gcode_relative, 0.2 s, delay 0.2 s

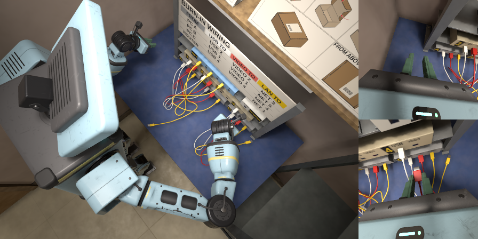R 530 -333 147, 49 0 -87, 0 -100 0, 19. L 513 244 185, 72 0 -70, 0 -100 -1, 24. Base. Camera 161 -379 1166, 19 21 -96, 76 -65 0

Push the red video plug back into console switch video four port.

T1 G91 G1 X2.1 Y0.2 Z-1.2 A0.0 B0.0 C0.0 S0.1
